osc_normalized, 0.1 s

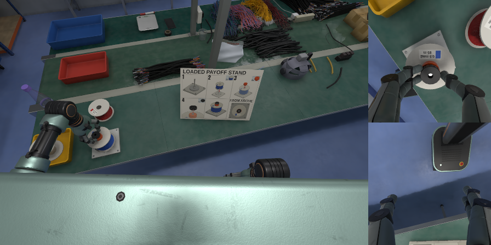R 197 -249 143, 0 0 -100, 0 100 0, 126, tips 0 -75 146, 12 74 147, -12 74 147. L 397 449 128, 0 0 -100, 97 -26 0, 34, tips 0 29 146, 12 -22 147, -12 -22 147. Base. Camera 114 2 842, 45 1 -89, 2 -100 0

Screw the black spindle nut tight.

[0.000, 0.000, 0.000, 0.000, 0.000, 0.000, -1.00, 0.000, 0.000, 0.000, 0.000, 0.000, 0.000, 0.000, 0.000, 0.000, 0.003, 0.000, 0.000, -0.001, 0.001, -0.160, 0.74, 0.000, -0.073, -0.031, 0.000, 0.055, -0.017, 0.000, 0.053, -0.018, 0.000, 0.000, 0.000]
